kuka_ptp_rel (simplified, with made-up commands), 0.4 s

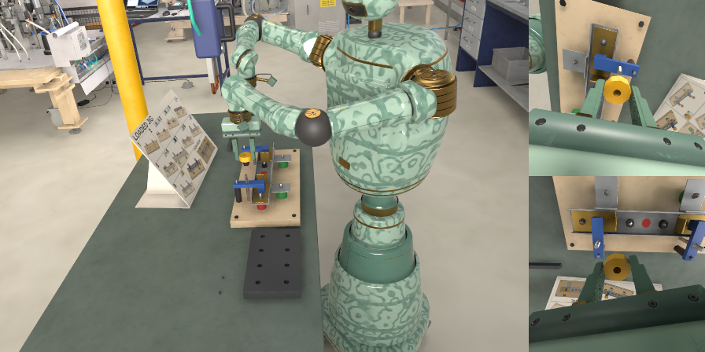R joints 125 68 -118 134 -113 99 -133, 338 -280 1080, 1 0 -100, 26 97 1, 37. L joints 87 -9 -80 71 -142 121 98, 434 -113 1049, -1 -1 -100, 87 -50 -1, 37. Torso joints 382. Base. Camera 879 1043 1693, -34 -79 -50, -89 44 -8

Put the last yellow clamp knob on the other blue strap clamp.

R: PTP_REL {A1 -0.55, A2 5.63, A3 -4.02, A4 1.24, A5 -4.30, A6 -1.07, A7 -12.45}
R: GRIP(0.2)
L: PTP_REL {A1 -0.47, A2 0.15, A3 -2.72, A4 -1.74, A5 2.79, A6 -4.45, A7 1.55}
L: GRIP(27.3)
